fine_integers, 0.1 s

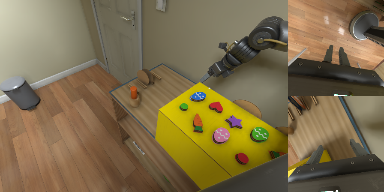R 546 -511 223, 41 5 -91, 12 -99 0, 86. L 435 367 349, 0 0 -100, -87 -49 0, 20. Base. Head -18 47. Camera 127 -24 673, 65 -21 -73, -31 -95 0
54650,-51117,22331,-30417,-1913,-6527,8603,43478,36684,34900,-27121,15846,25,2016,0,0,0,-3161,8170

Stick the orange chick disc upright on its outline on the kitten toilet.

54533,-51189,22314,-30412,-1909,-6546,8604,43436,36638,34936,-27110,15840,29,2016,0,0,1117,-3162,8171
